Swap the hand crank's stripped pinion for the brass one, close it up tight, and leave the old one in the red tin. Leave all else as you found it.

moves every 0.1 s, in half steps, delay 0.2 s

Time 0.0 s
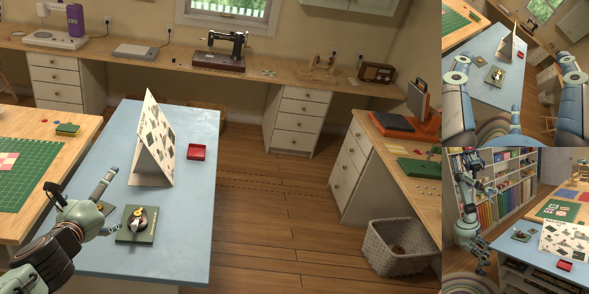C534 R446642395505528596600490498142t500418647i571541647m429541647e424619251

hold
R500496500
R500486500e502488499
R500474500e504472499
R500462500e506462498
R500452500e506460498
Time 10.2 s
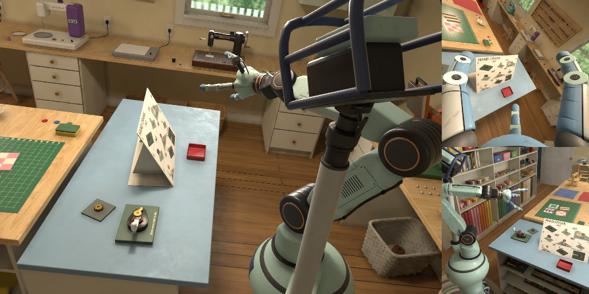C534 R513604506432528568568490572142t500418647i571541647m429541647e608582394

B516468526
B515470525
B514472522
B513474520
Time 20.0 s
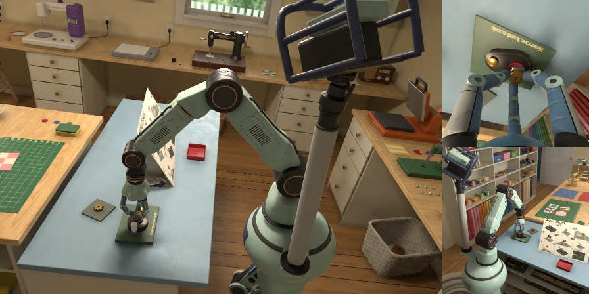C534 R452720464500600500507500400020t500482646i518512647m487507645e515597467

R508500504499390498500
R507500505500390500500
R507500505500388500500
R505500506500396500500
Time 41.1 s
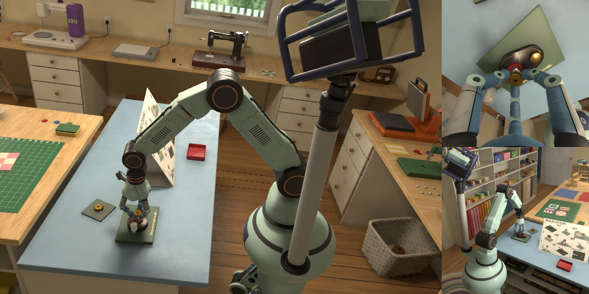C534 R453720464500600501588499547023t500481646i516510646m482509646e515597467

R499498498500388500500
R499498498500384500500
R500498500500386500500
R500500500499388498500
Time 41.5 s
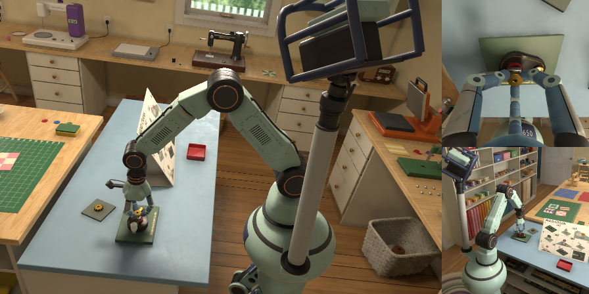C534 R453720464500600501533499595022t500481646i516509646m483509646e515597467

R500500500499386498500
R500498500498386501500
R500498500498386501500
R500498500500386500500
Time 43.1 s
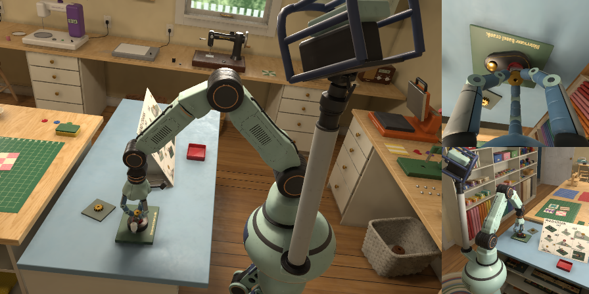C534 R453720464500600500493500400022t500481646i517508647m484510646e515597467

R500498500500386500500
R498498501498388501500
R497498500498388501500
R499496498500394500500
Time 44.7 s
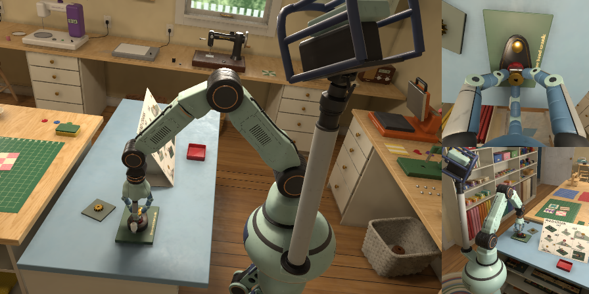C534 R453720464501600500581499441030t500477646i520512648m480511647e515597467

R500500500499606498500
R500500500500606500500i500500499
R500500500502606499500
R500500500502606499500
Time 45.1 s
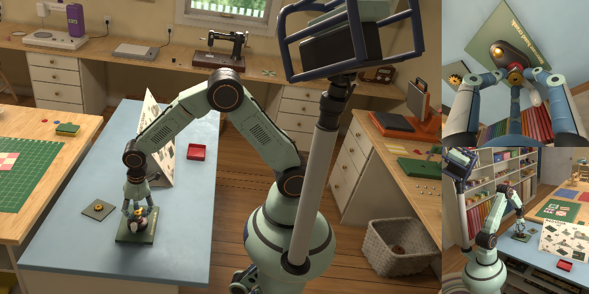C534 R453720464500600499514499401032t500476646i521513647m479512647e515597467

R500500500500608500500
R500500500500598500500
R501500502500562500500
R500500500500522500500
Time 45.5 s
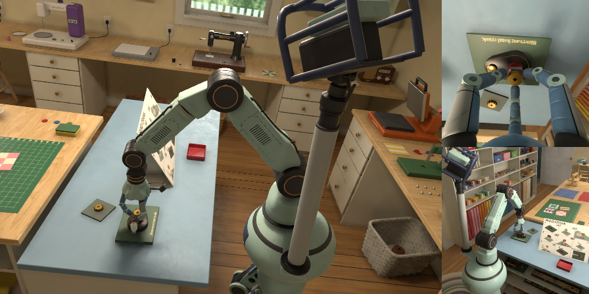C534 R453720464500600500440500420032t500476646i521513646m479512647e515597467

R500500500
hold
Rt500505500i496497500m505497499
hold
R501502502500498500500m505497500
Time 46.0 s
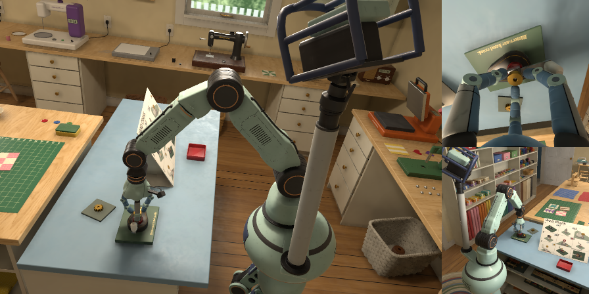C534 R453720464500600500427500432032t500476646i521512646m479512647e515597467

R501502502500496500500t500499500i496498500m504498500
R501500502500494500500t500503499i496498498m504498498
R500500500500492500500t500508497i490494495m510495495
R500502500500486500500t500513494i484491491m515491491
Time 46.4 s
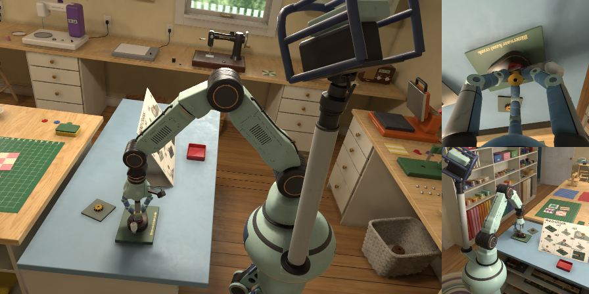C534 R453720465500600500428499431025t500479647i518511647m483510647e515597467

R500500500500468500500t500512494i484490491m516491491
R500500500500450500500
R500500500500426500500t500511495
R500500500500408500500
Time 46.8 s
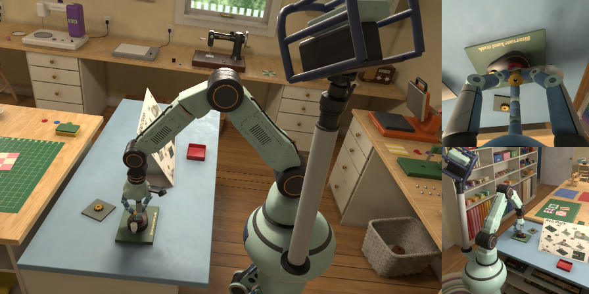C534 R453720465500600500441500419022t500481646i516511646m484509646e515597467

R500500500500398500500m516492491
R501500502500396500500
R501500502500396500500
R501500502500398500500
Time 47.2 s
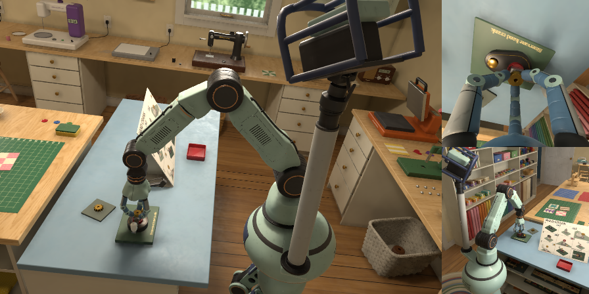C534 R453720464500600500506500400022t500481646i516511646m484509646e515597467

R501500502500398500500
R500498500499396498500
R500498500499396498500
R501498502498404501500
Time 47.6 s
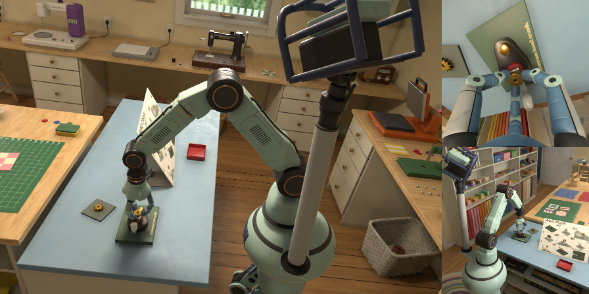C534 R453720464500600500573500432022t500481646i516510646m484509646e515597467

R501498502498442501500
R501498502500478500500
hold
hold
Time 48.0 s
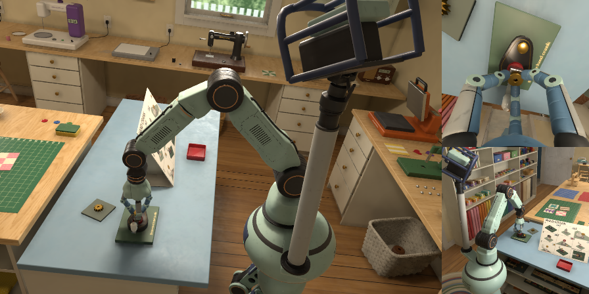C534 R453720464501600500598499481022t500481646i516510646m484509646e515597467

R500496503
R498490501i485491492m516493492
R500484500
R500478500
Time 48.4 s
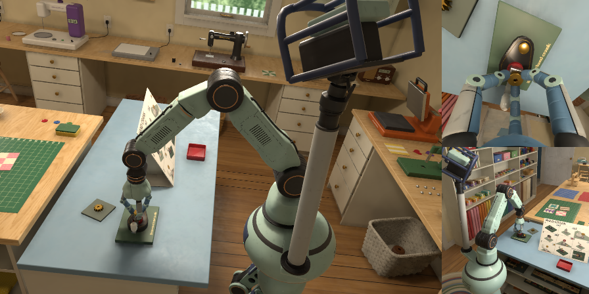C534 R453719464501600500598499482022t500481646i516510646m484509646e515597467

R501470494
R502464483500498500500
R502468452500494500500
R506478421501492502500
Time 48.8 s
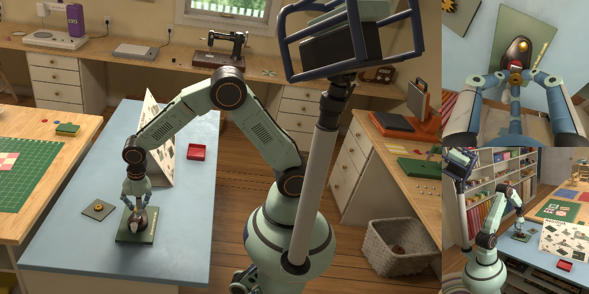C534 R453714464500600500598500482022t500481646i517510646m484509646e519594466

R508492404501490502500
R507502403500490500500
R506522411499490498500
R506546424500490500500
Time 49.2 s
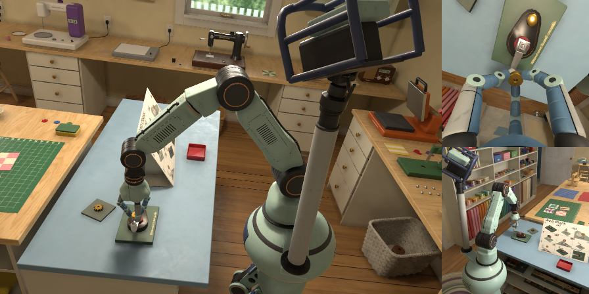C534 R454710446500600501599501489022t500481646i517510646m484509646e520593458

R504570448498494501500
R502586473498496501500
R501584492
R502572499
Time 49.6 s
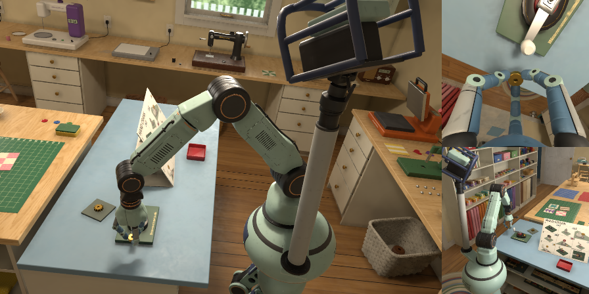C534 R455722432500600501600500494022t500481646i517510646m484509646e513601451

R501548502
R500528500
R500514500
R500506500500498500500t500512495i484492492
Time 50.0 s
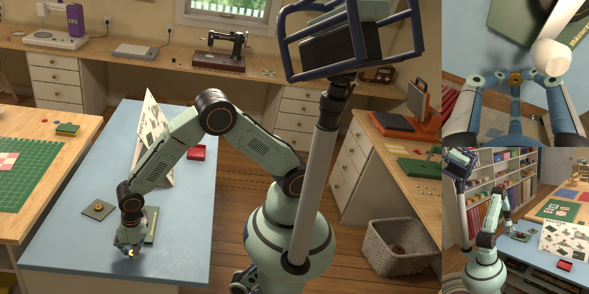C534 R455736432500600501600500495022t500481646i517510646m484509646e508607449

hold
hold
Rt500509496i488494494m512494494
Rt500503498i496498498m504498498
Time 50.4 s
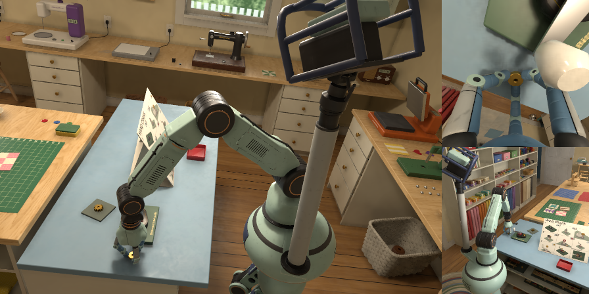C534 R455737432500600501600500496022t500482646i516511646m484509646e508608449

R500492500500498500500t500499500i501500500m499500500
R500482500t500497500i503501500m497501500
R500470500t500495500i504502500m496502500
R500460500t500482500i515508500m484509500
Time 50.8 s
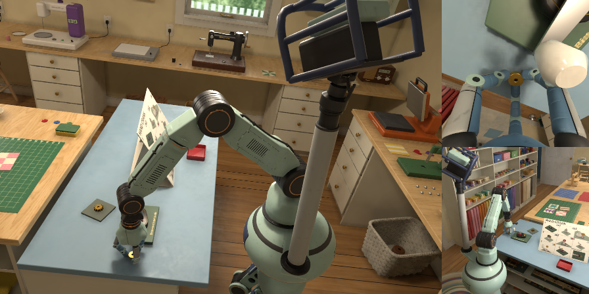C534 R455735432500600501600500497026t500480646i518512647m482510646e509606449

R500438500t500477500i519511500m480512500
R501418502500502500500t500482500i516509500
R500408510500514500500m491505500
R498416522500532500500i503501500
